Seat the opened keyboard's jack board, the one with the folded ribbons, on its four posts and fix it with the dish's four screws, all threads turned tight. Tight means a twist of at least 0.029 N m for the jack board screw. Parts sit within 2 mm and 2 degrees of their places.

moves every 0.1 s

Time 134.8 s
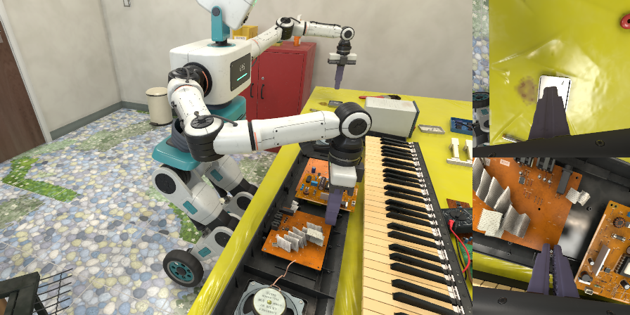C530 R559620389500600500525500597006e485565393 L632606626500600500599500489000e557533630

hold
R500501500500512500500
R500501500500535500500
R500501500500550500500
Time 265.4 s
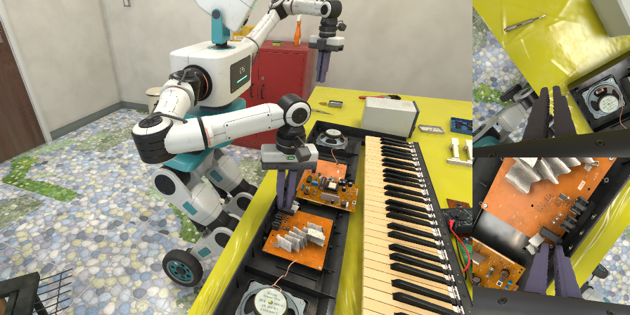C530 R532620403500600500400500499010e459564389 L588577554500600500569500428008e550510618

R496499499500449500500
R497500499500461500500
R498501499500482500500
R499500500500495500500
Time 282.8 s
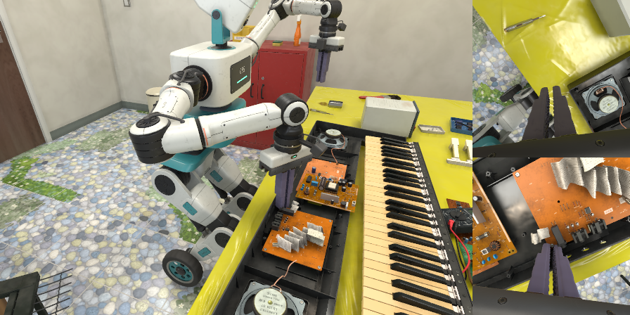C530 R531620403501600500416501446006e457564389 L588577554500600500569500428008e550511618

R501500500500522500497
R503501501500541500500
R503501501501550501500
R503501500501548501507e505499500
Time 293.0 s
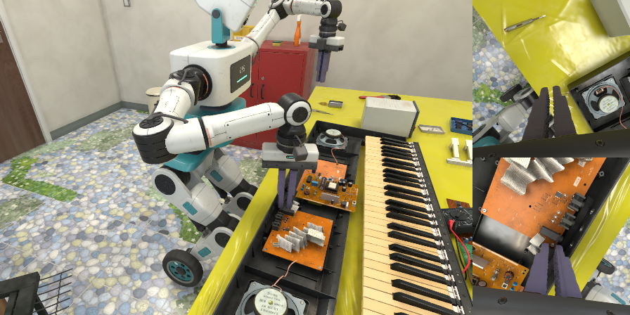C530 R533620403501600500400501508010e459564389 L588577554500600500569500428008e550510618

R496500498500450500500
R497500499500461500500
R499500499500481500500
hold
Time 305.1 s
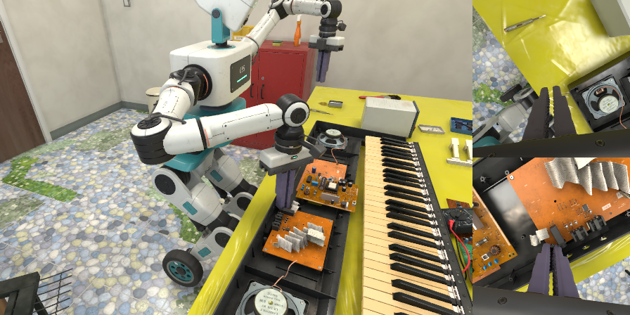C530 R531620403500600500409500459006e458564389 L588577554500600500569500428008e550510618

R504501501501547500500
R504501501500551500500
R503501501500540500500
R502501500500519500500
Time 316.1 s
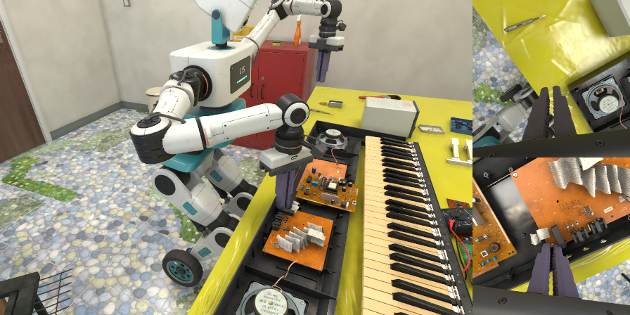C530 R531620403500600500412500452006e458564389 L588577554500600500569500428008e550511618

R503502501500542500500
R504502501500550500500
R504502501500548500500
R503502500501531500500
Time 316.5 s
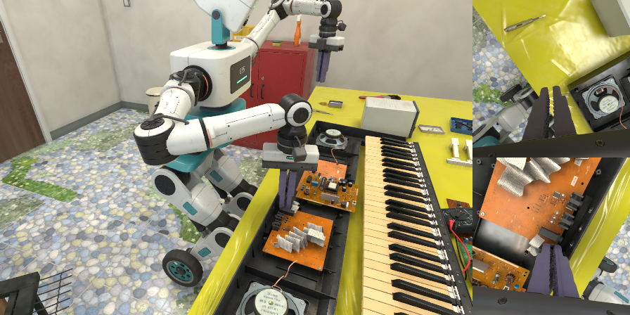C530 R533620403500600500402500517006e460565389 L588577554500600500569500428008e550511618

Re500497500
hold
hold
R500501501500501500510
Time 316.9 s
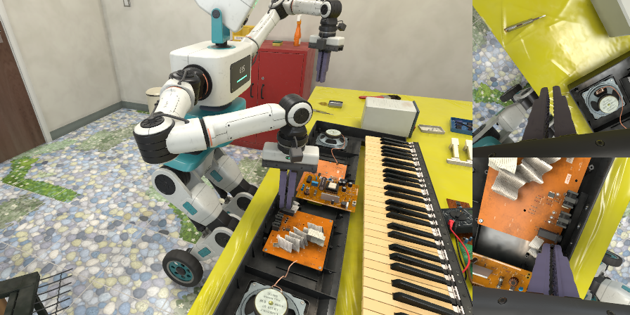C530 R533620403500600500402500522006e460564389 L588577554500600500569500428008e550510618

R500500501500501500504
hold
R500500500500496500500
R498500500500478500500
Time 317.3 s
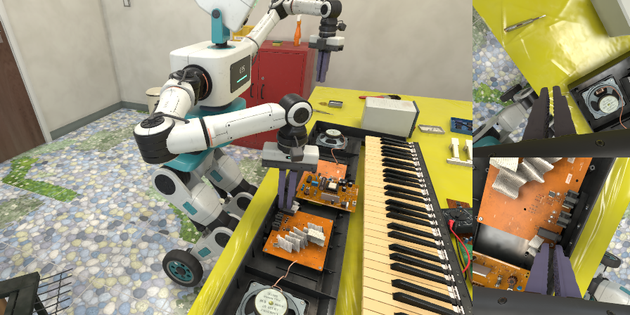C530 R533620403500600500401500515010e460564389 L588577554500600500569500428008e550510618

R497500499500459499500
R496500499500451499500
R497500498500453500500
R498501499500470500500
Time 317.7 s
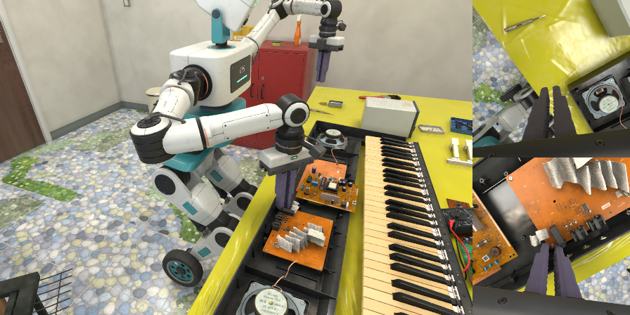C530 R531620402500600500414501450010e458564389 L588577554500600500569500428008e550510618

R499502500
R500502500
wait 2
R500502500500500500490
hold
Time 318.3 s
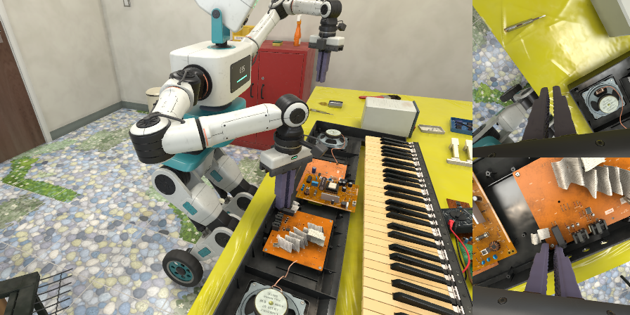C530 R531620403501600500416501446010e458564389 L588577554500600500569500428008e550510618

hold
hold
hold
hold
R501502501500513500500
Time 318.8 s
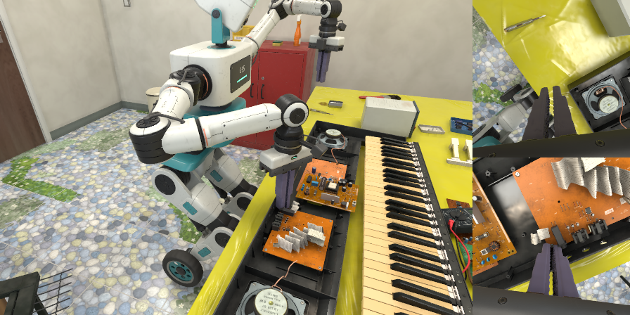C530 R531620402501600500416501446006e457564389 L588577554500600500569500428008e550510618

R503502501500533500500
R504502502501547500500
R504502501501552500500
R503502501501541500500e504499500
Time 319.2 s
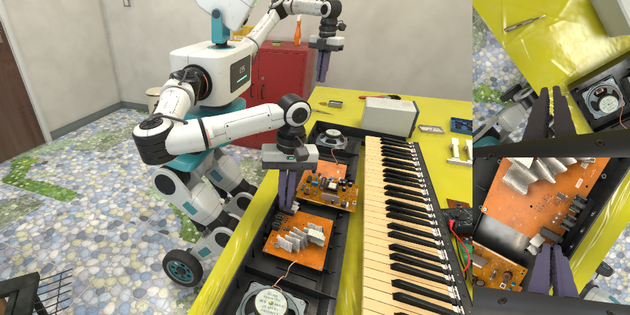C530 R533620403501600500401501512006e459564389 L588577554500600500569500428008e550510618

R501502501501520500500
hold
R500502501
hold
R500501501500500501510
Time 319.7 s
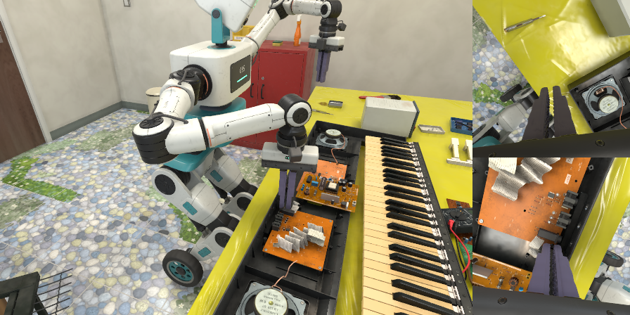C530 R533620403501600500402501522006e459564389 L588577554500600500569500428008e550510618

R500500501500500501504
hold
hold
R499500501501489500500
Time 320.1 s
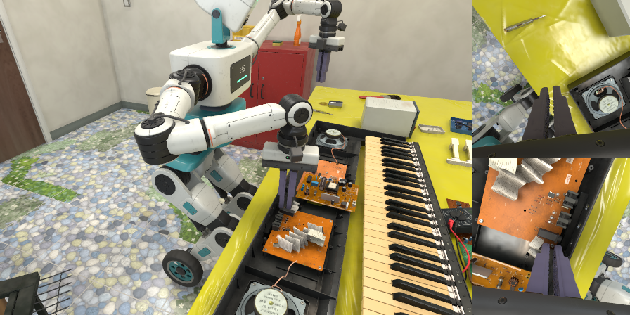C530 R533620403500600500402500521009e460564389 L588577554500600500569500428008e550510618

R497500500500468500500
R496500499500454499500
R496500498500450500500
R497500498500460500500
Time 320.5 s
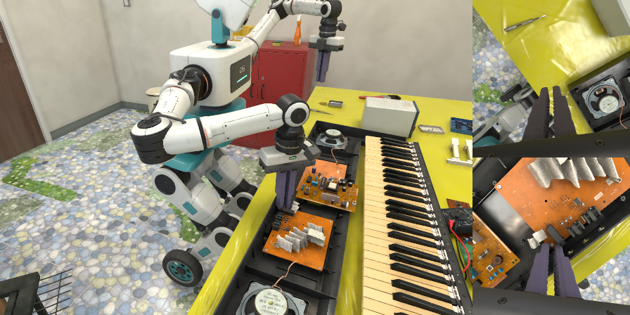C530 R532620403501600500404501471009e458564389 L588577554500600500569500428008e550510618

R499502499500481500500
hold
hold
R500502500500500500491
hold
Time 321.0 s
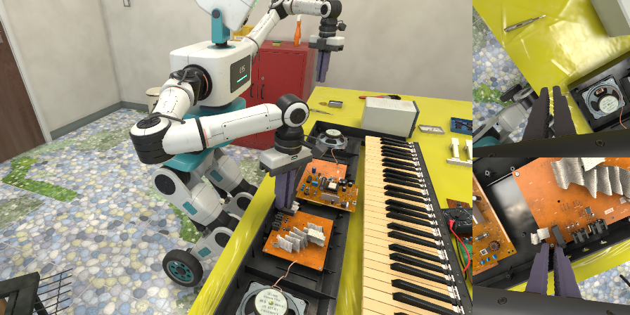C530 R531620403500600500416500446009e458564389 L588577554500600500569500428008e550510618

hold
hold
hold
hold
R501502500500505500500
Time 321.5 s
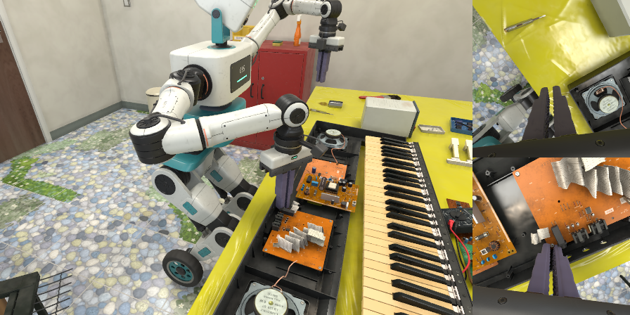C530 R531620403501600500416501446006e458564389 L588577554500600500569500428008e550510618

R502502501500523500500
R503502501500542500500e504499500
R504502501501550500500
R504502501501549500500
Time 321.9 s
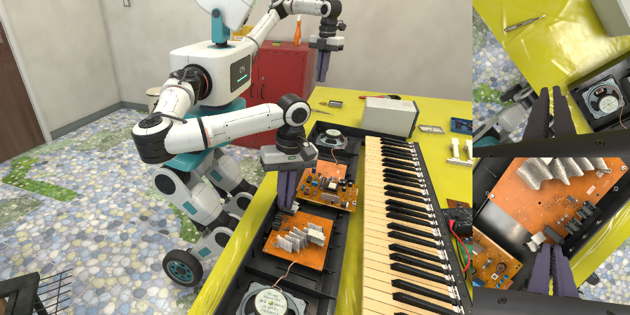C530 R532620403501600500401501485006e459564389 L588577554500600500569500428008e550510618

R502502501501531500500
hold
hold
hold
R500501501500501500510
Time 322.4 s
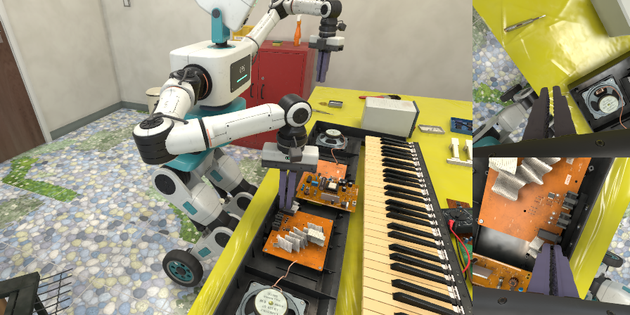C530 R533620403501600500402501521006e459564389 L588577554500600500569500428008e550510618

R500500501500501500504
hold
R500500502501497500500
R498500501501478500500
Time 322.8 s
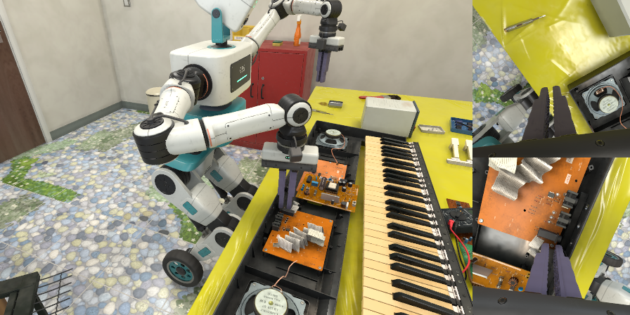C530 R533620403501600500402501520009e459564389 L588577554500600500569500428008e550510618

R497500499500459500500
R496500498499451500500
R496500498499452500500
R498501499500470500500
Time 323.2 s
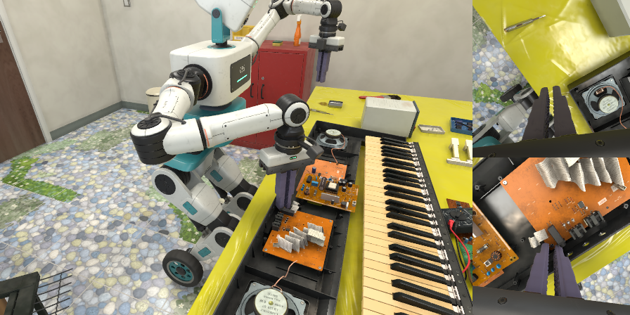C530 R531620402501600500411501454009e458564389 L588577554500600500569500428008e550510618

R500502500
R500502500500499500500
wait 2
R500502500500501500491
hold
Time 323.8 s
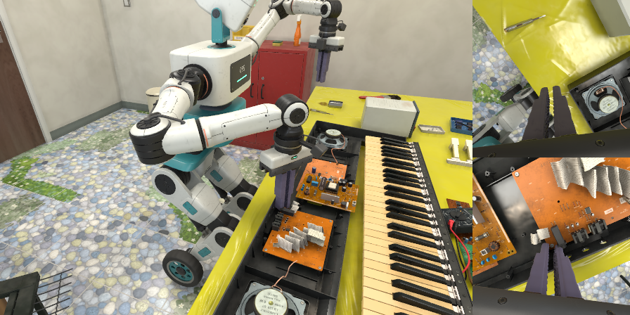C530 R531620402501600500416500446009e458564389 L588577554500600500569500428008e550510618

hold
hold
hold
hold
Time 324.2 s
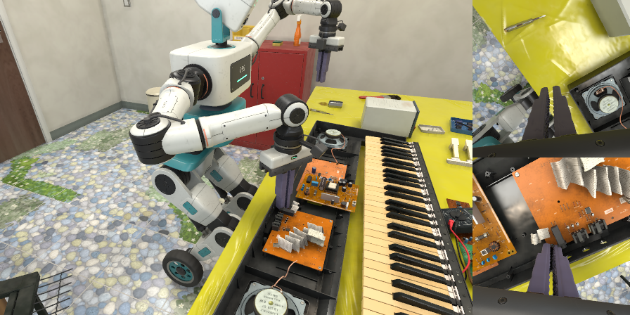C530 R531620402501600500416501446006e458564389 L588577554500600500569500428008e550510618

R501502500501512500500e502498500
R503502501501533500500
R504502501500547500500
R504502501500552500500
